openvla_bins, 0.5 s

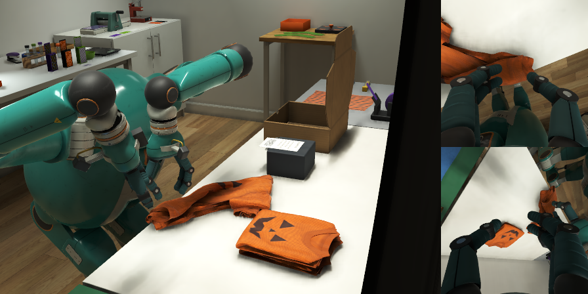R -144 81 952, 23 70 68, -39 -57 72, 42, tips 0 -30 146, 12 29 147, -12 29 147. L -119 100 1191, 3 92 38, -82 24 -52, 40, tips 0 29 145, 12 -28 147, -12 -28 146. Base. Camera 1408, -3 -93 -38

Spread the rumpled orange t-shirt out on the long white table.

128 128 128 128 128 128 87 128 128 128 128 128 128 128 128 128 129 98 118 128 134 131 84 128 129 128 128 127 128 128 128 128 128 128 128
